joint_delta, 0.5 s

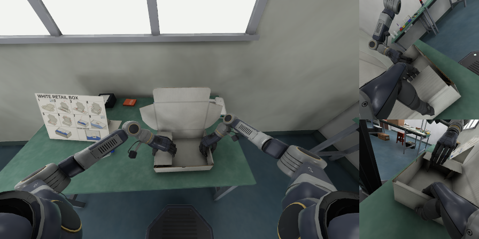R joints 41 60 -93 57 108 -84 -78, 425 -164 794, -37 -1 -93, -12 99 4, 4, tips 12 37 124, 20 56 123, 4 56 123, -12 60 120, -27 65 109. L joints 53 55 -94 93 91 -65 -64, 402 79 845, 1 -9 -100, 10 99 -9, 87, tips 20 14 122, 20 -90 125, 4 -86 125, -13 -85 122, -28 -86 109. Torso joints 592. Base. Head 0 48. Camera 110 2 1452, 67 0 -74, 0 -100 0

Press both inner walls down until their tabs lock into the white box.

R495491503487509500512508t500495500i500504500m500505500r500505500l500505500 L500490501487512501475485t501466504i500515500m501503499r500502500 B500500500
